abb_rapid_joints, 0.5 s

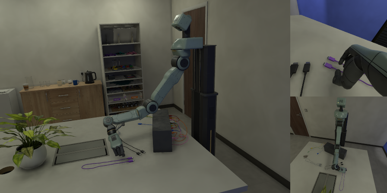R joints -6 34 51 40 -94 -76, 595 188 784, -30 2 -96, 5 100 1, 10, tips 22 35 129, 23 77 130, 8 52 89, -13 48 79. Torso joints 663. Base. Camera 736 1588 1574, -22 -94 -26, -97 24 -5
MoveAbsJ [-5.7,34.4,50.8,39.6,-94.3,-75.6], vmax, fine, tool0;
g_MoveTo 10.2;
Set_thumb [22.1,35.2,128.6];
Set_index [23.4,77.0,130.1];
Set_middle [8.3,52.0,88.7];
Set_ring [-13.3,48.1,79.2];
Set_torso [662.6];
Set_base [0.0,0.0,0.0];

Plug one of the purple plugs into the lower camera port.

MoveAbsJ [-7.2,36.6,40.8,38.9,-90.3,-82.9], vmax, fine, tool0;
g_MoveTo 10.6;
Set_thumb [23.1,35.2,128.6];
Set_index [23.4,78.0,130.1];
Set_middle [8.2,53.0,89.1];
Set_ring [-13.3,48.1,80.2];
